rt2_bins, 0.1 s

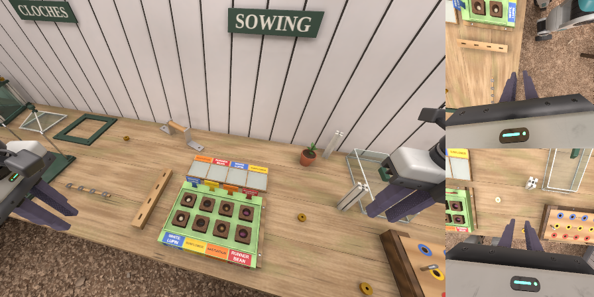R 312 -344 194, 0 0 -100, -28 -96 0, 27. L 300 330 195, 0 0 -100, -100 -3 0, 18. Base. Head 0 46. Camera 150 0 560, 70 0 -72, 0 -100 0

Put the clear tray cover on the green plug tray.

0 142 113 126 128 128 130 181 128 128 128 128 128 128 219 128 128 128 128 128
